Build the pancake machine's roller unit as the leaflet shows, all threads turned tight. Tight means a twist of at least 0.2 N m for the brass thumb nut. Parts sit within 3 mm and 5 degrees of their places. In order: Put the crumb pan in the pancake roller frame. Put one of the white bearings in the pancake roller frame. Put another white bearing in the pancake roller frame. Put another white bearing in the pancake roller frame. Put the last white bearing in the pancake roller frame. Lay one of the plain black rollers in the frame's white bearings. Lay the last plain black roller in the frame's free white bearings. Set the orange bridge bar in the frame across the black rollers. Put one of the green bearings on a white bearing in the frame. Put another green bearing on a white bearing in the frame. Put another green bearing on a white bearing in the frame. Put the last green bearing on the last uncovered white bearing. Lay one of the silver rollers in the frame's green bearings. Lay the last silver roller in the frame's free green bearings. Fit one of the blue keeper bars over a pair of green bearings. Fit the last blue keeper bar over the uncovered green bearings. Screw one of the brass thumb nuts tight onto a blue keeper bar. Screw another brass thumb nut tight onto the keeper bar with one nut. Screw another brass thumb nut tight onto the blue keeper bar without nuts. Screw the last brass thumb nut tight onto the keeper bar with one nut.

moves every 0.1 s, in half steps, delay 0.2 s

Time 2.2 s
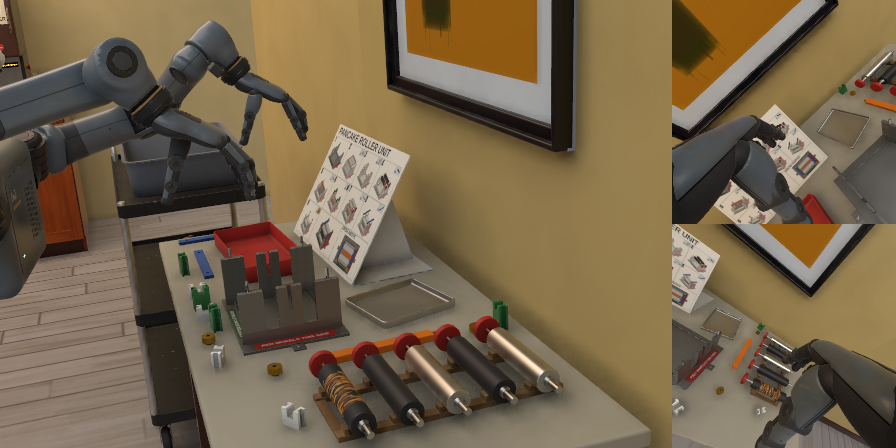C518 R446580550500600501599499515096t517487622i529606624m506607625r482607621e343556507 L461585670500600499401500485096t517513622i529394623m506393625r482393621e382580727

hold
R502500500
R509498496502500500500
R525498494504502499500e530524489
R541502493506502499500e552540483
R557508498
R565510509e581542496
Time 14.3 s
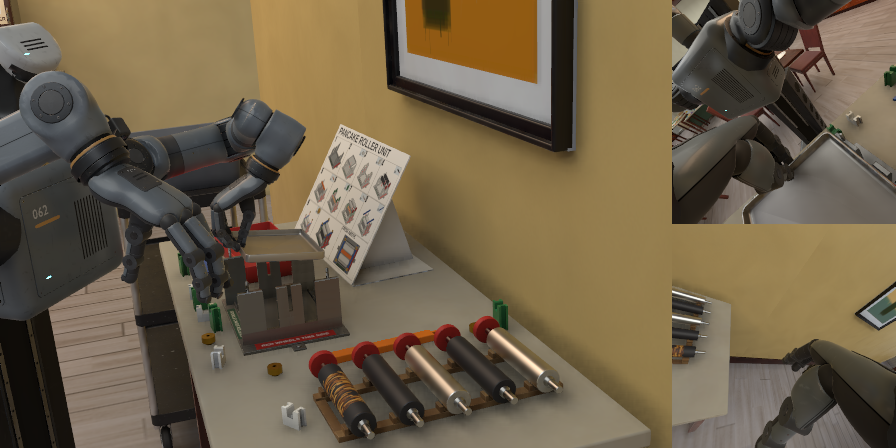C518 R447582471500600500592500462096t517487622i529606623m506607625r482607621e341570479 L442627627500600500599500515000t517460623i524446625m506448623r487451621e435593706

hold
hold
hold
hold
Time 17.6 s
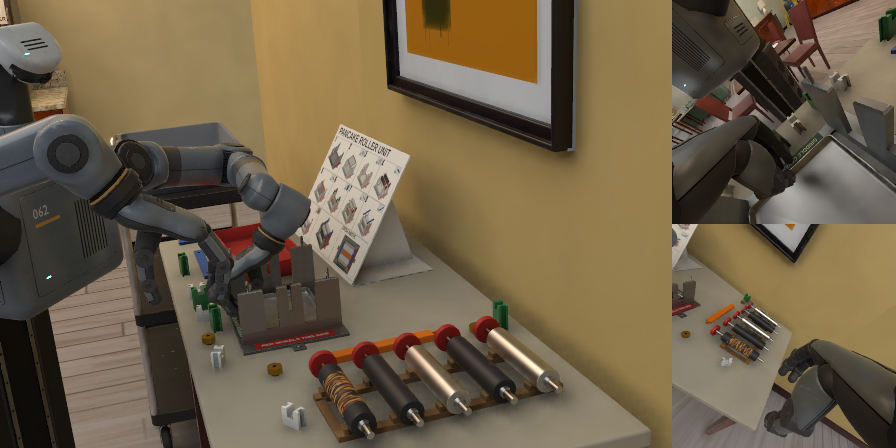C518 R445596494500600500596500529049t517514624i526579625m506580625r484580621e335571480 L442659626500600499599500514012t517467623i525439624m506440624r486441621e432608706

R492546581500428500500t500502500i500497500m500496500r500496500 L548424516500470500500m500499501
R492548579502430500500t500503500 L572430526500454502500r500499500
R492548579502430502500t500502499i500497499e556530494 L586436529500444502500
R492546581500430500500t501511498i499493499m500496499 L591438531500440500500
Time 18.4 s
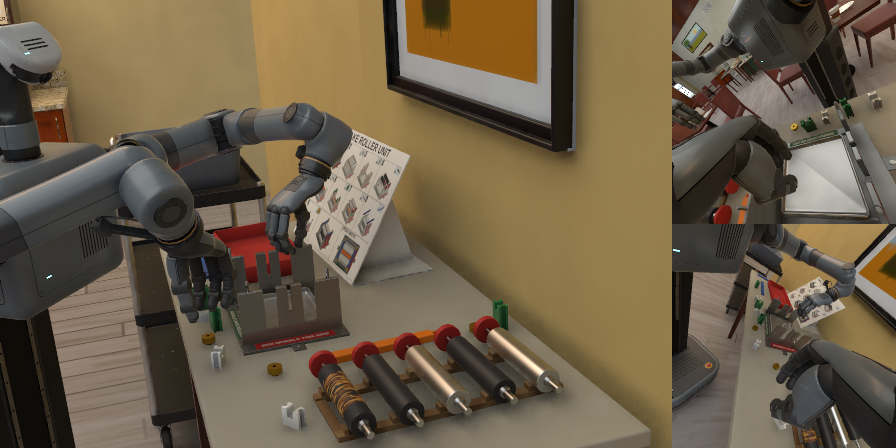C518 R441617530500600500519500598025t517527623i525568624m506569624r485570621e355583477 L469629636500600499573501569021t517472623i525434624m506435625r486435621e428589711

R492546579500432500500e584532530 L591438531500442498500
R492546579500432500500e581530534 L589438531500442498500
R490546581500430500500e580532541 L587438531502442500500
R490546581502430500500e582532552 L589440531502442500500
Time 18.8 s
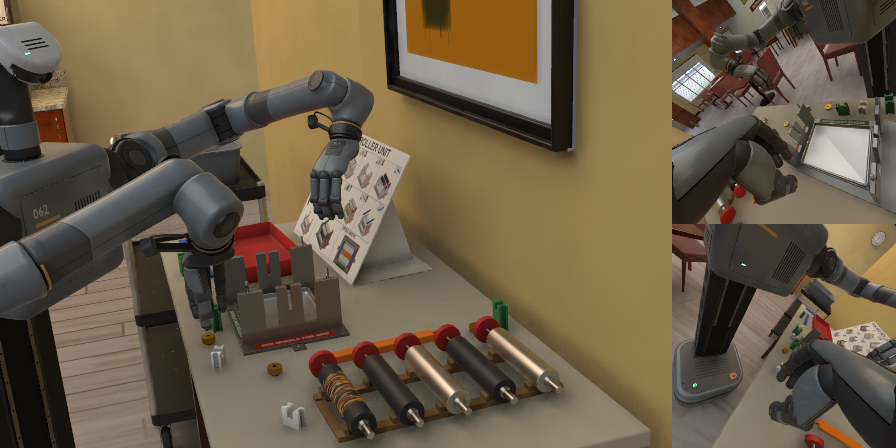C518 R439628547499600500466500594029t517524623i526570625m506570624r485570621e373592481 L490615642500600499535501594021t517472623i525434624m506435625r486434621e429584710

R492546579502432500500 L590440529500444498500
R492548579500432500500 L588442527500444498500
R490546579500430498500e572520573 L578448525502448498500
R490544579502432498500e568490573 L565454523502456498500
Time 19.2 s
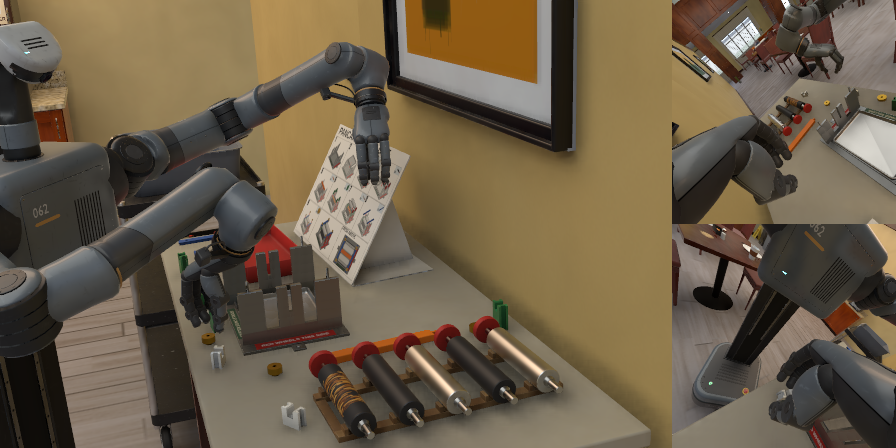C518 R437638565499600500422499563030t517524623i526570625m506570624r485570621e392599493 L509602649499600499492501600021t517472623i525434624m506435625r486434621e433583707

R490544571500440500500e559470569 L545466514502470498500
R494540556500450500500e546478563 L526480508502484498500
R496536533502470500500e525486538 L513492502502492498500
R497528515502488500500e511484516 L504498497500498500500
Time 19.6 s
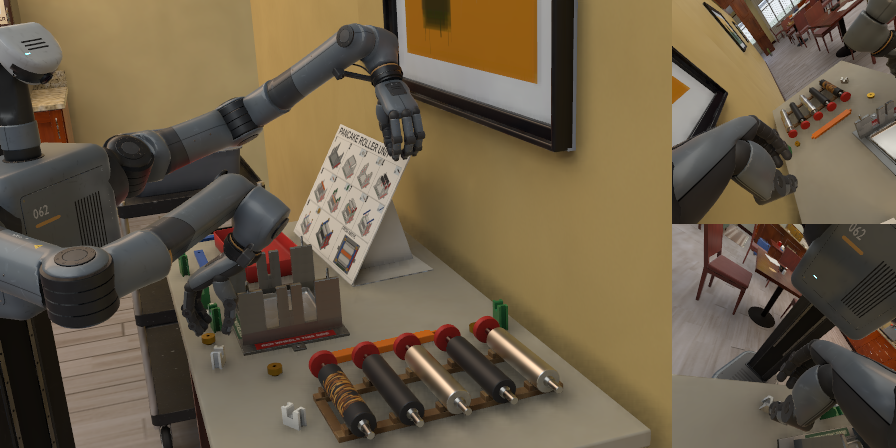C518 R435648581499600499402499519030t517524623i526570625m506570624r485570621e407599509 L522593653500600499463500593021t517472623i525434624m506435625r486434621e439583701

R498516502e505488507
L498500498
R500500498500500498500
hold
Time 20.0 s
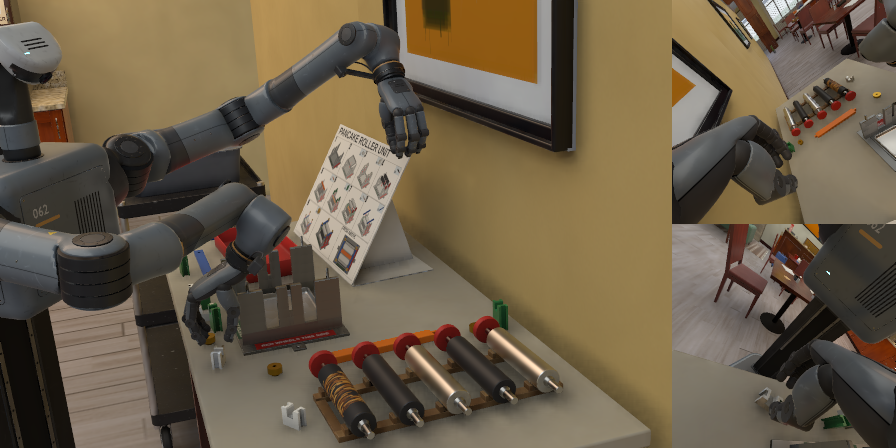C518 R435654584499600500400499509030t517524623i526570625m506570624r485570621e411596515 L523593653500600500461500592021t517472623i525434624m506435625r486434621e440582700

hold
R498508500
R498520500500500498500
R498536500
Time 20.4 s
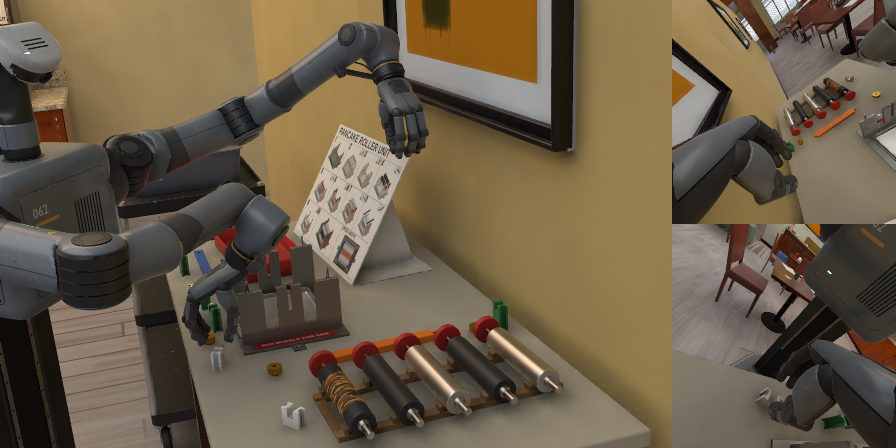C518 R435654584500600500400500509030t517524623i526570625m506570624r485570621e410595515 L523593654500600500462500592021t517472623i525434624m506435625r486434621e440582701

R498544500502502498500
R498536500
R500524498
R500512500
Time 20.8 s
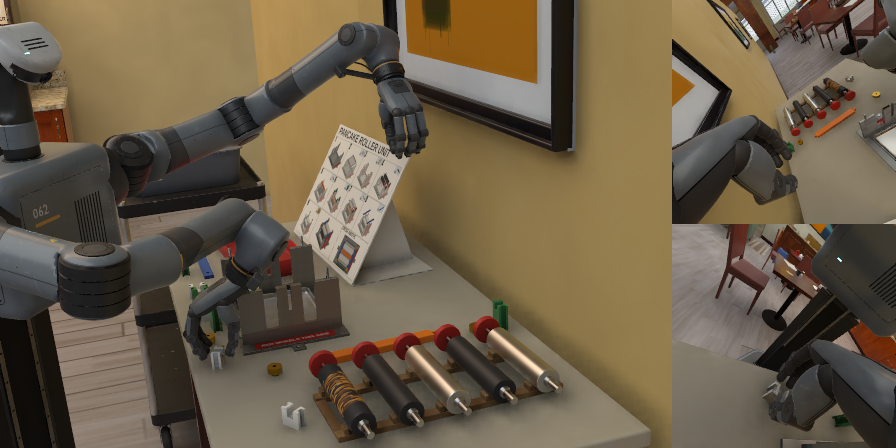C518 R434662584501600500400501510030t517524623i526570625m506570624r485570621e410599515 L523593654500600500462500592021t517472623i525434624m506435625r486434621e440582701

hold
hold
hold
Rt500505500i499494500m500495500r500495500
Rt500510500i499490500m500489500
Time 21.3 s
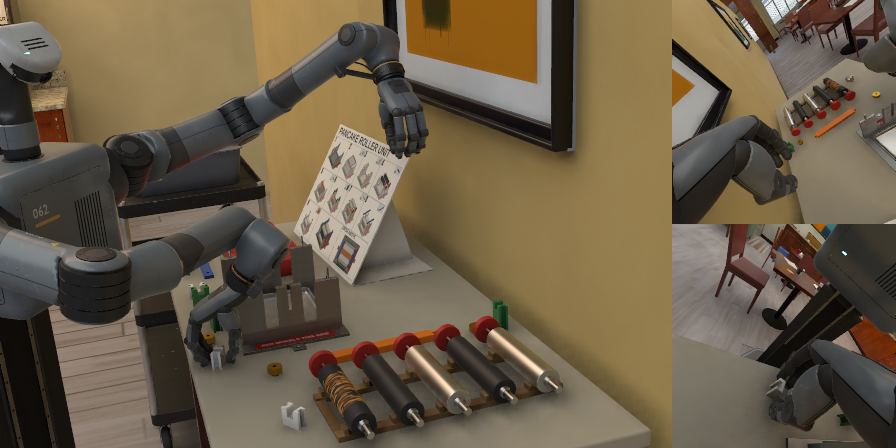C518 R435664584502600500400501510030t517524623i526570625m506570624r485570621e410601515 L523593654500600500462500592021t517472623i525434624m506435625r486434621e440582701

Rt500506499i500496499m500498500r501494500
Rt499500500i500498500m500499500r500498500
Rt500499500i500499500m500499500r501494500
Rt501509498i499493499m500495499r500496500
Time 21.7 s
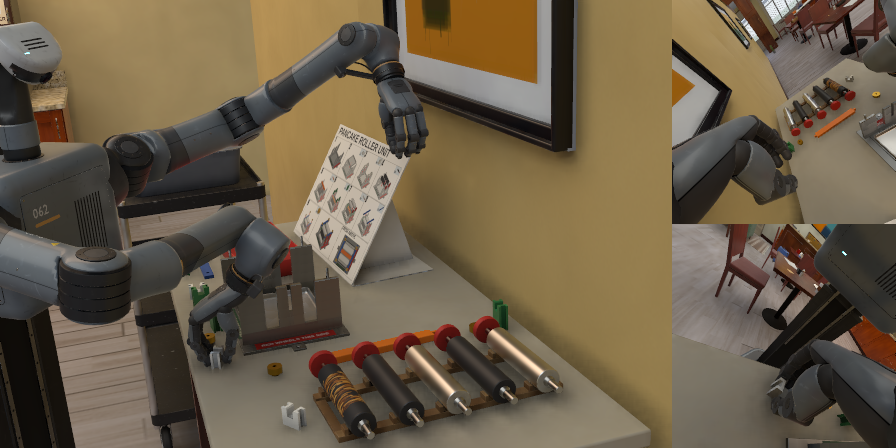C518 R435664584502600500400502510016t517531623i525563624m506564625r486565621e410601515 L523593654500600500462500592021t517472623i525434624m506435625r486434621e440582701

Rt502519494i499488496m500493498
Rt500499500i500499500m500499500r500498500
Rt501507498i500495498m500497499r500496500
Rt502517495i499490497m500494498
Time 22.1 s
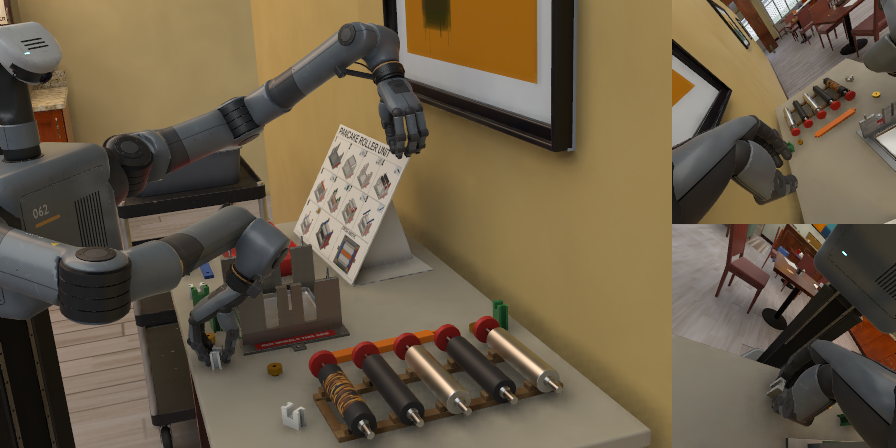C518 R435664584502600500400502510012t517533623i525561624m506562624r486560621e410601515 L523593653500600500462500592021t517472623i525434624m506435625r486434621e440582701

Rt503524491i499486495m500493497
hold
R500492498i499485495m500491497r500499500
R500480498t503522492
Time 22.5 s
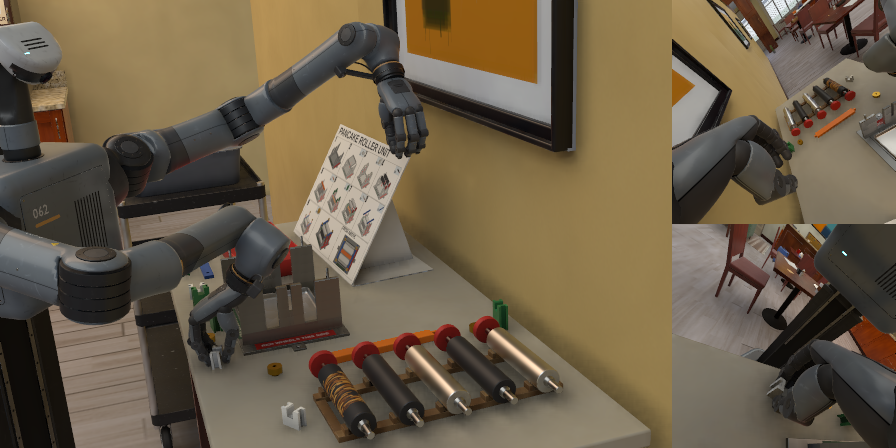C518 R435664584502600500400502510011t516533623i525561624m506562625r487557621e410601515 L523593653500600500462500592021t517472623i525434624m506435625r486434621e440582701

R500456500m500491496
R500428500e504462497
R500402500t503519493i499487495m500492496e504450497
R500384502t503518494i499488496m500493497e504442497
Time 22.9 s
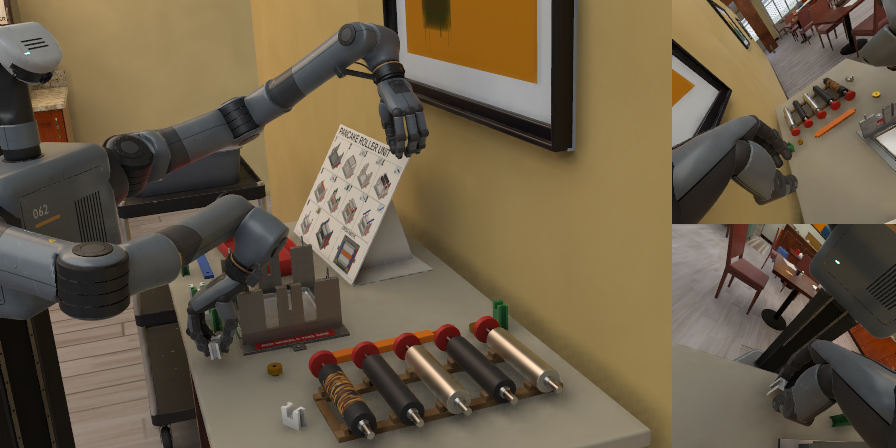C518 R435657584502600500400502510011t516533623i525560625m506562625r487556621e410599514 L523593653500600500462500592021t517472623i525434624m506435625r486434621e440582701

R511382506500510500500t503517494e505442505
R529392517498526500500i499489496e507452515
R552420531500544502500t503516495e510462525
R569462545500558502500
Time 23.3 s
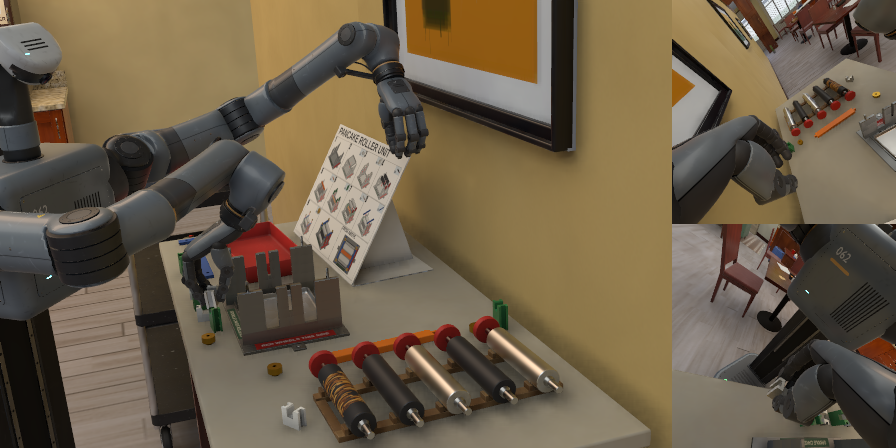C518 R436632585502600500401502515012t516533623i525560625m506562625r487556621e410586513 L523593653500600500462500592021t517472623i525434624m506435625r486434621e440583701

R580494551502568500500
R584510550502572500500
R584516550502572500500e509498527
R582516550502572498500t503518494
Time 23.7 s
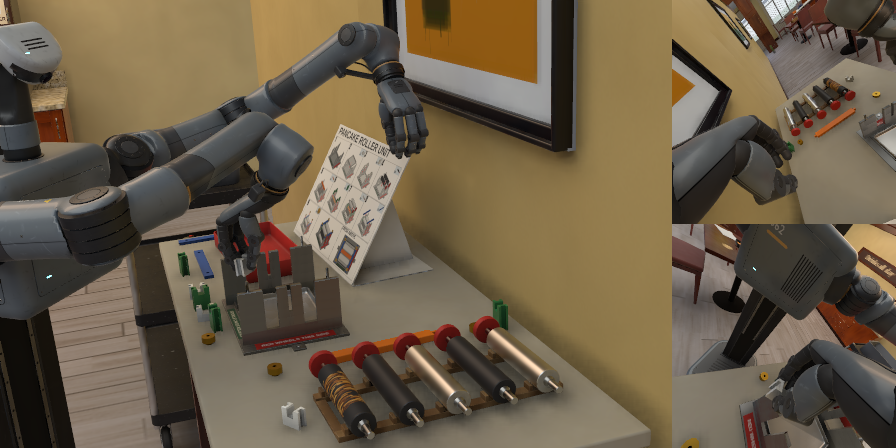C518 R452624595501600500418501557012t516533623i525560625m506561624r487556621e413581520 L523593654500600500462500592021t517472623i525434624m506435625r486434621e440582701

R577516547500568498500
R568518543502560498500
R552524531502544498500t504519493i499488495
R527528516502524498500
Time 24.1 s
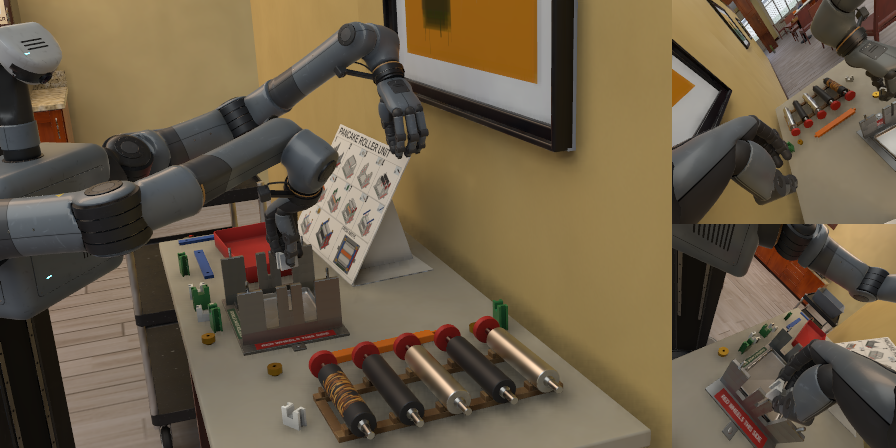C518 R469627606500600499457501590012t516533623i525560625m506561624r487556621e416581527 L523593654500600500462500592021t517472623i525434624m506435625r486434621e440582701

R511524506e500502502
R502512502500502498500t503521492i499487495m500493497e500496502
Rt503522492i499486495m500492497
Rt503523492i499485495
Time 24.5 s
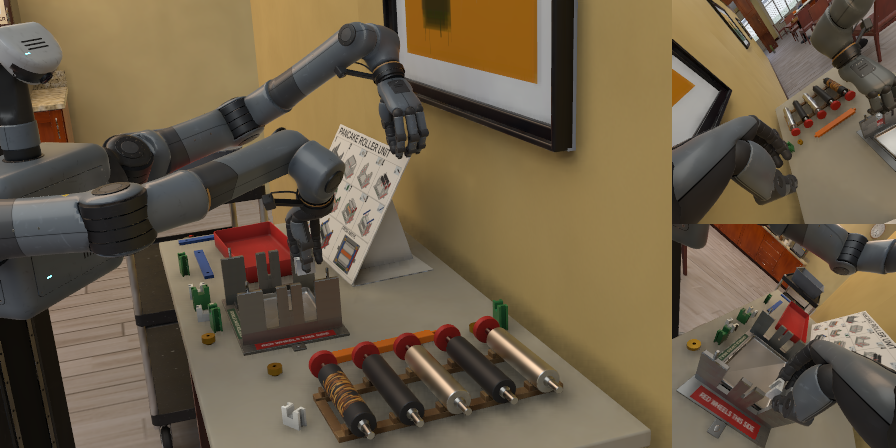C518 R475632609501600500472500596011t517533623i525560624m506562624r487556621e417582530 L523593653500600500462500592021t517472623i525434624m506435625r486434621e440582701

hold
Rt505522491r500505500
Ri499485494
Rr500505499
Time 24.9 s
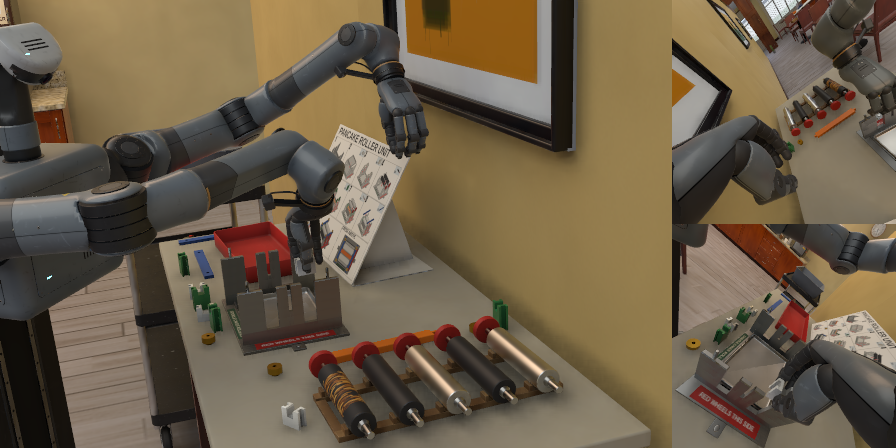C518 R475632609501600500473501596011t516533623i525560625m506562625r487556621e417582530 L523593654500600500462500592021t517472623i525434624m506435625r486434621e440583701

Rt503522492r500505499
Ri499487495r499506500
Rr499507501
Rr499508501
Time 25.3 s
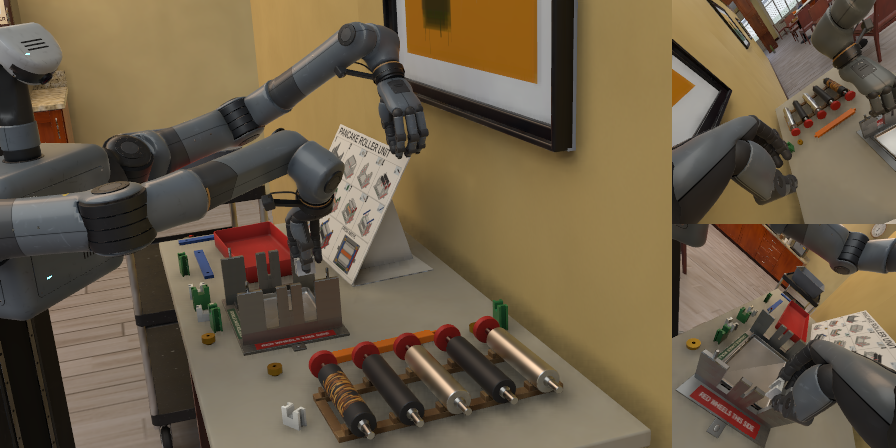C518 R475632609501600500473501596011t517533623i525560625m506562625r486563620e417582530 L523593654500600500462500592021t517472623i525434624m506435625r486434621e440583701

hold
hold
hold
R500508498504502501500
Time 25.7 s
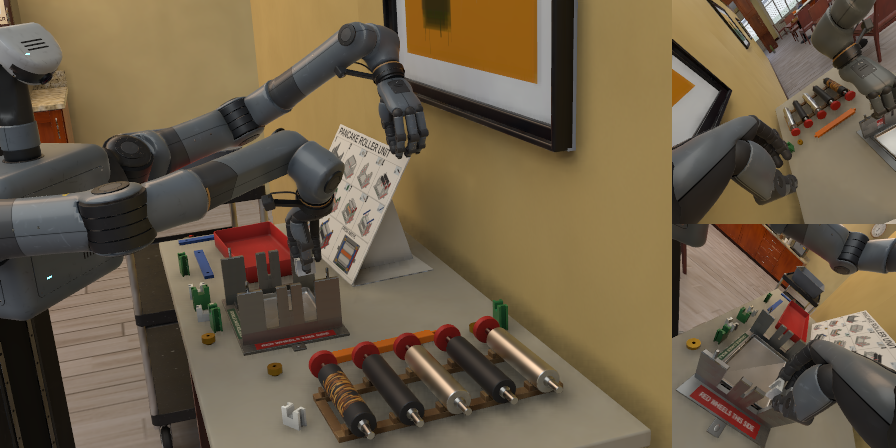C518 R475632609501600500473501596011t517533623i525561625m506562625r485571621e417582530 L523593653500600500462500592021t517472623i525434624m506435625r486434621e440583701

R502518498509504505500
R502522498509504505500
R502522500506504501500
R500522500
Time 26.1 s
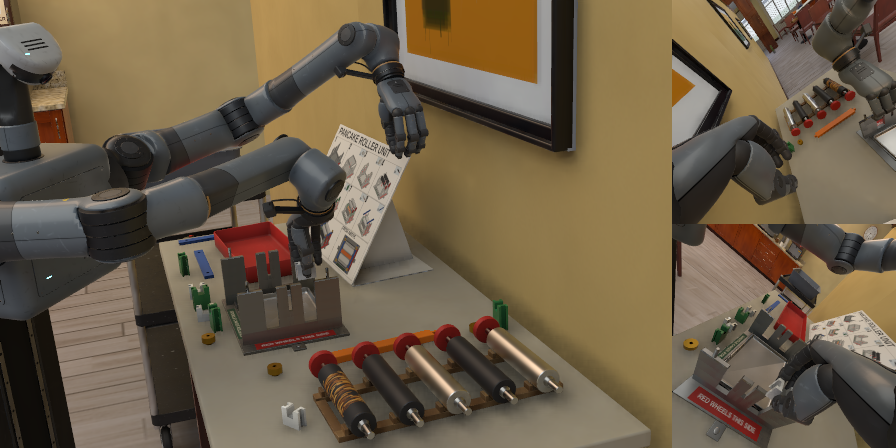C518 R475635609499600504474496597011t517533623i525561625m506562625r485572621e417584529 L523593654500600500462500592021t517472623i525434624m506435625r486434621e440583701

R498526500
R498534500
R500544500
R500550500
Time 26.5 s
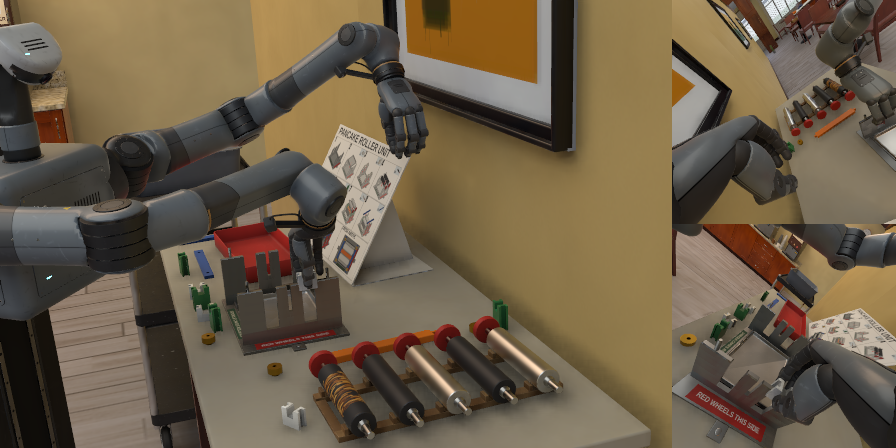C518 R475640609500600506476494597011t517533623i525561625m506562625r485572621e416588528 L523593654500600500462500592021t517472623i525434624m506435625r486434621e440583701

R500548498e501520504
R500542500e501516506
R498536500e503516508
R498526500e503512506
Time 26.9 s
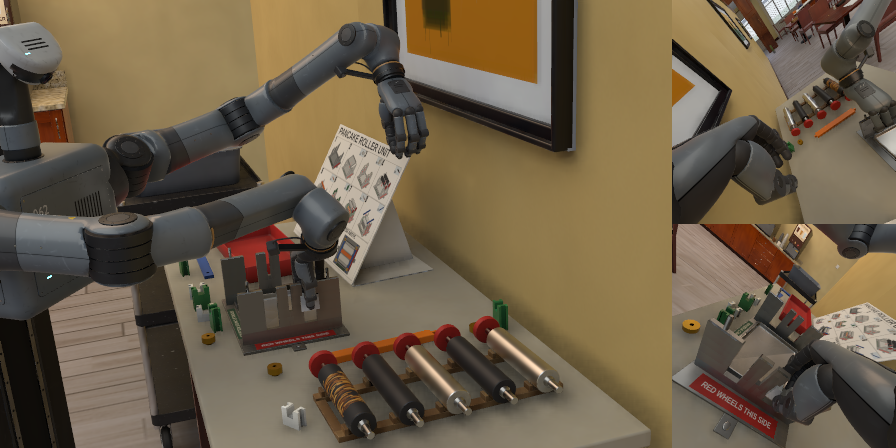C518 R475651609499600506476494597011t517533623i525561625m506562625r485572621e416593528 L523593653500600500462500592021t517472623i525434624m506435625r486434621e440583701

R500514500
R500506500
hold
hold
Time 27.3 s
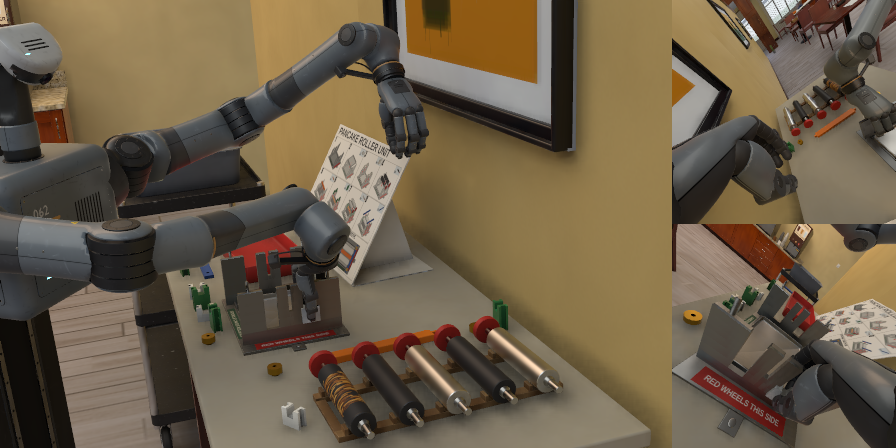C518 R475656609499600506476494597011t517533623i525561625m506562625r485572621e416596529 L523593653500600500462500592021t517472623i525434624m506435625r486434621e440583701

Rt503517495i499490497m500494498r500505500 Lt500504501i500497501m500496500r500496500
R500498500t501506498i500497499m500498499r500502500 Lt500505501i500496501m500495500r500495500
R500496498t500499500i500501500m500501500r500499500 Lt500504500i500496500
R498494498t500499500i500501500m500501500r500499500
R498484500t500499500i500502500m500502500r500501500
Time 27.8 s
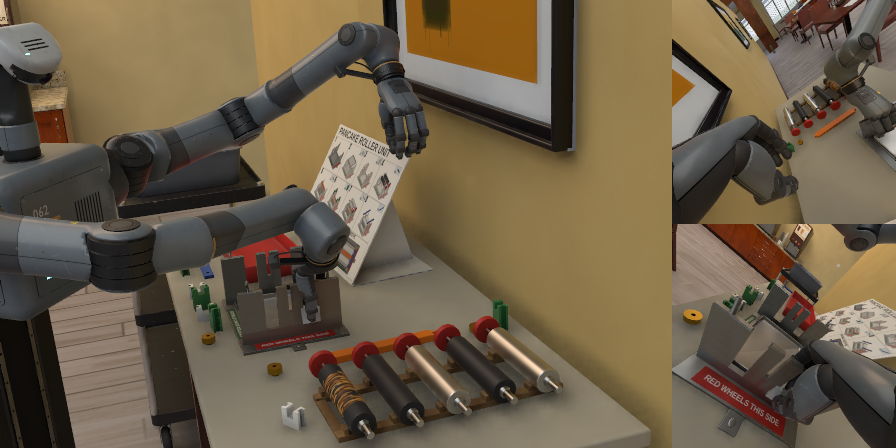C518 R475656609500600506476494597012t517533623i525561625m506562625r485575621e416596529 L523593653500600500462500592026t517475624i525432625m506432625r485431621e440583701

R500470500t500498500i500502500m500502500r500503500
R500444500t500494500i501506500m500505500r500505500
R500418500t500493500i501507500m500506500e501456494 L498500498
R499396494500500502500r500501500e499446494 L494504489500502500500
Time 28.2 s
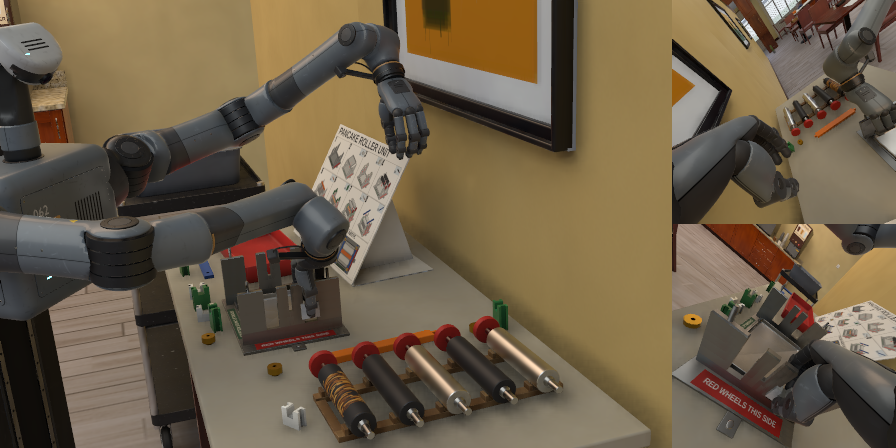C518 R475652609500600506476494597017t516531623i525564625m506564625r485575621e416594528 L523593653500600500462500592030t517476623i526430625m506430625r485430621e440583701

R497388482500506502500i500502500r500498500e493444481 L490510475500506500500
R491418447500518500500r500496500 L481522453500512500500
R486454409498532500500r500496500 L471532430500518500500
R482488385498538500500r500496499 L462540409500522500500
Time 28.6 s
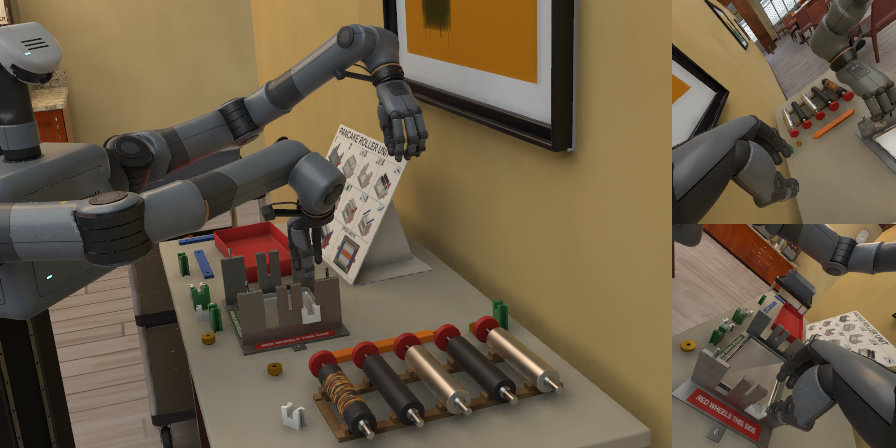C518 R475631608499600506478494597030t516524623i526570625m506570625r485577621e416583526 L522594651500600500464500593030t517476623i526430625m506430625r485430621e440583701

R479510380500540500500r500496499e427484395 L456544398500526498500
R477518384500540500500r500497500 L455548396500528500500
R480518386498540500500 L456548398500526500500
R480518386498542502500e417488433 L456548398500526500500e523526468
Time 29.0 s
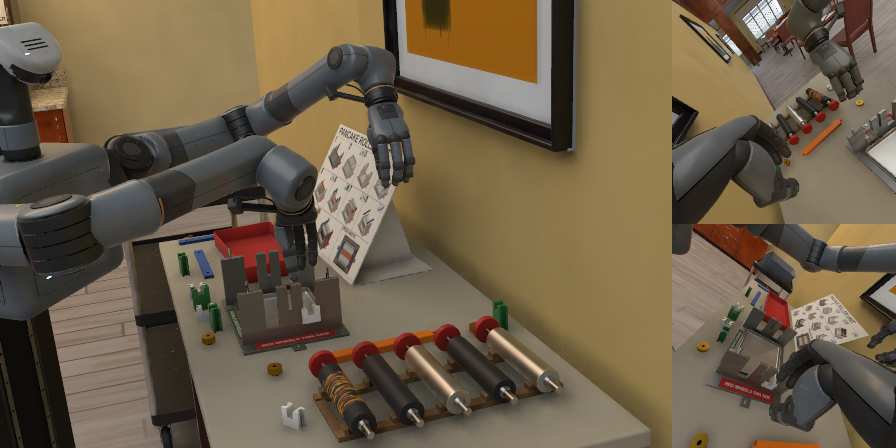C518 R471626585501600505505495600030t516524623i526570625m506570625r485572621e403578503 L514603632500600500479500598030t517476623i526430625m506430625r485430621e442588700

R480518386498540502500e415484444 L455548396498528500500e526526463
R479516384498540500500e416488452 L455548394498528500500e531530456
R481518383496540501500e416490460 L455548396500526500500
R481518383496540503500e421492469 L456548398500526500500
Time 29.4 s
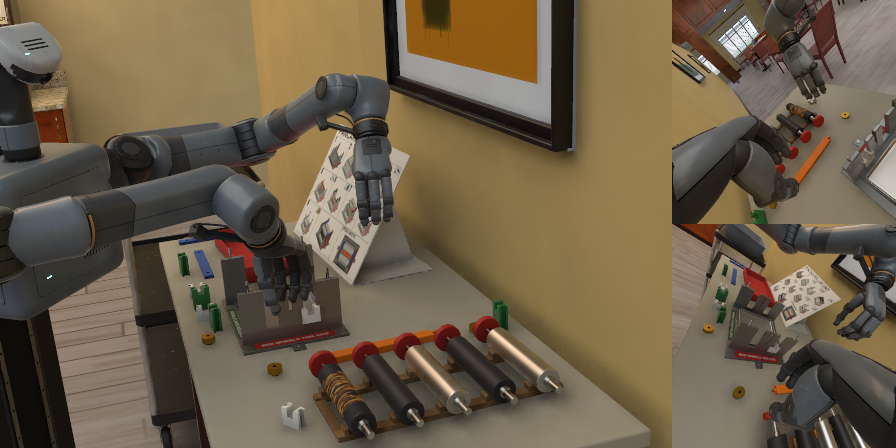C518 R466630559502600504535496593030t516524623i526570625m506570625r485571621e384576488 L504613610500600500500500600030t517476623i526430625m506430625r485430621e447594693

R481518383498542502500e422494475 L456550398498528500500
R482516385498542502500e428490482 L456550398498528500500
R480516386498540500500 L455548396500526498500
R479516384498540500500 L455548396500526498500
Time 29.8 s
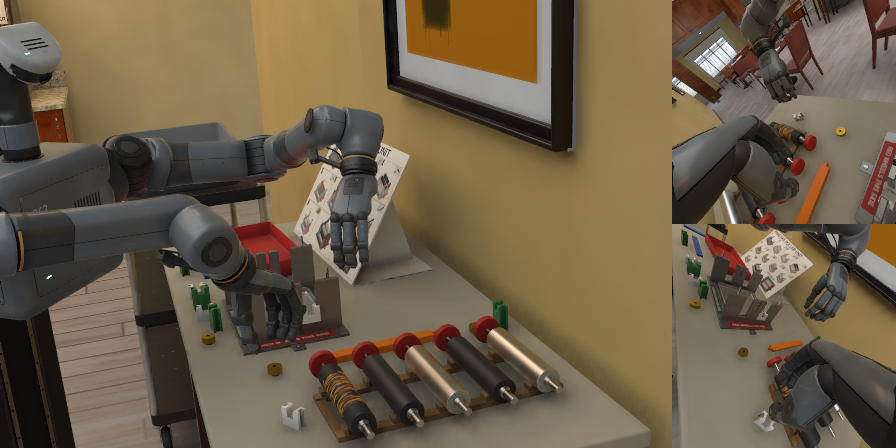C518 R462634533502600502563497578030t516524623i526570625m506570625r485571621e366574480 L494624587500600500521500598030t517476623i526430625m506430625r485430621e454601680

R480518386498540502500 L455548396500526500500
R484516399498536502500 L456548398500526500500
R487512413498530502500 L455548396498528498500
R490508441498520500500 L457548396498528498500
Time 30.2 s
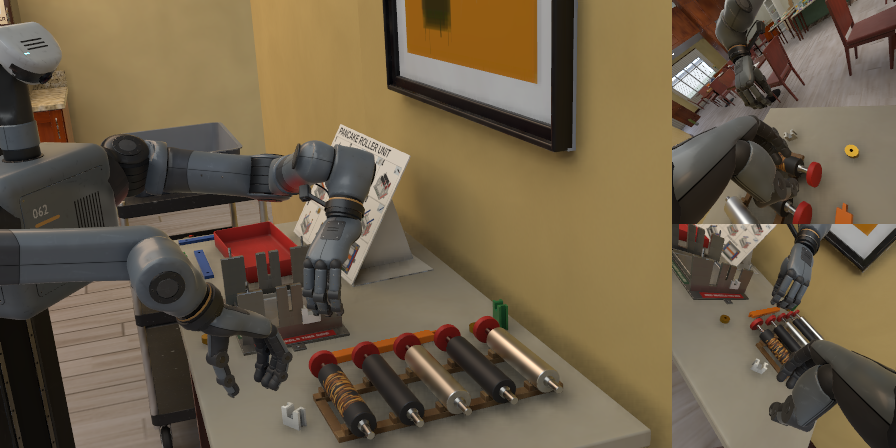C518 R458638508502600500584498554030t516524623i526570625m506570625r485571621e352573478 L484635564500600500540500591030t517476623i526430625m506430625r485430621e458607661

R494504465498512500500 L458548400500526498500e490506400
R497502484500506500500 L462544413500522498500e486500411
L469540430498518500500e483502426
L482534458498510500500
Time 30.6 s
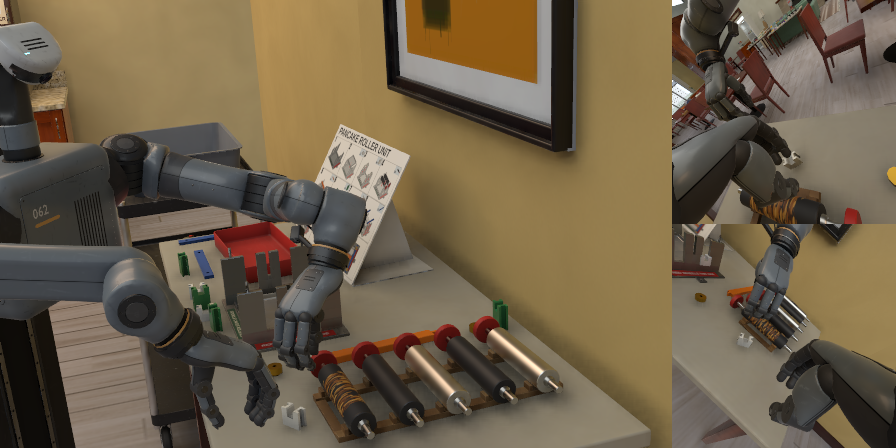C518 R455640493501600500592500539030t516524623i526570625m506570625r485571621e346573478 L474646541500600500559500581030t517476623i526430625m506430625r485430621e458610639

R500498502 L493528483
L500516498
L500506502500500500500
hold
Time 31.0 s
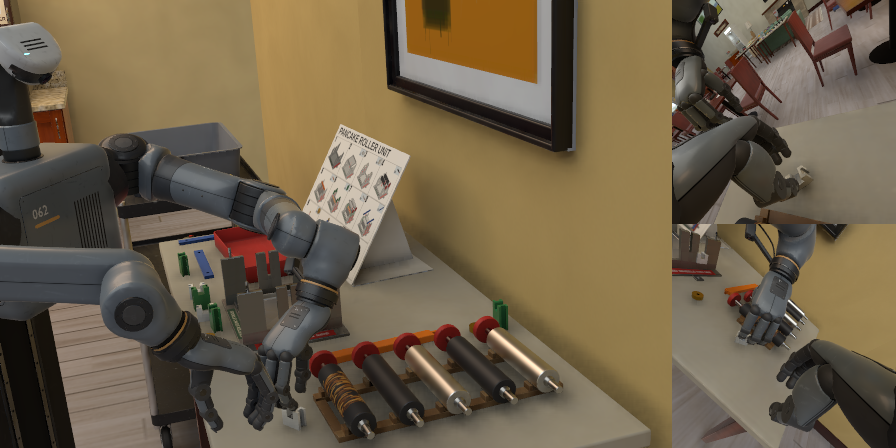C518 R455640493501600500592499539030t516524623i526570625m506570625r485571621e346573478 L470654530500600500566500575030t517476623i526430625m506430625r485430621e455610628

L500498500
hold
hold
hold
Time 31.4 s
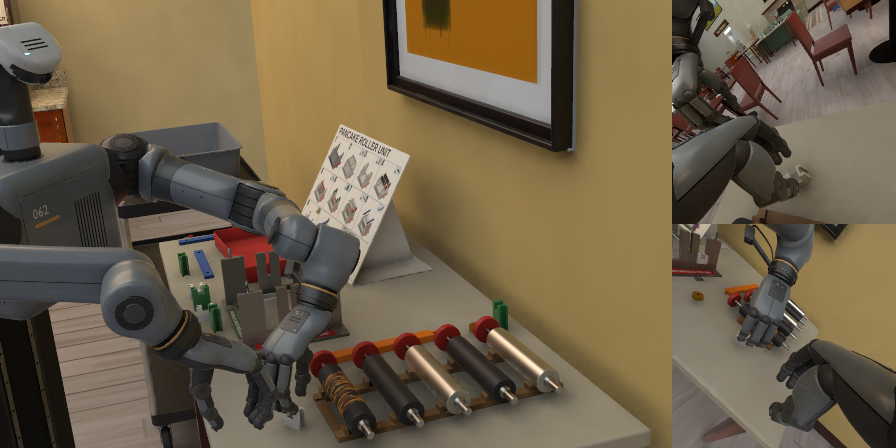C518 R455640493501600500592499539030t516524623i526570625m506570625r485571621e346573478 L470655530500600500566500575030t517476623i526430625m506430625r485430621e454611628

L500508502
L502520502498500500500
L502532502
L502538502
L500534500
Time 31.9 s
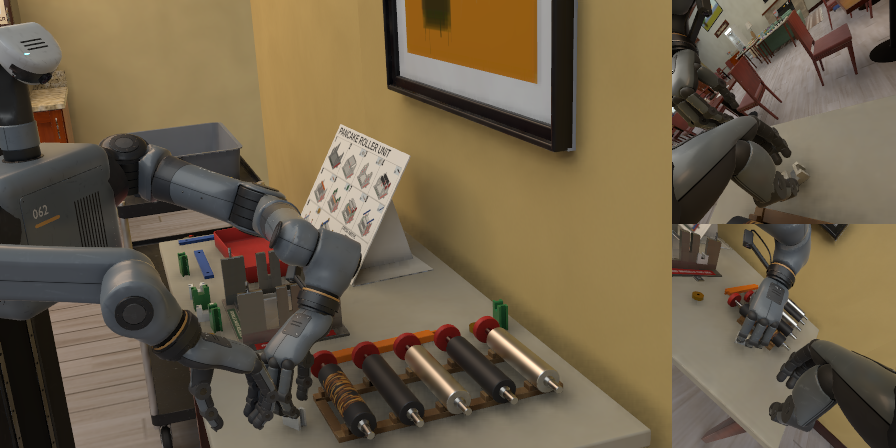C518 R455640493501600500592499539030t516524623i526570625m506570625r485571621e346573478 L470658530500600499566501575030t517476623i526430625m506430625r485430621e454612628

L500522500
L500510500
hold
hold
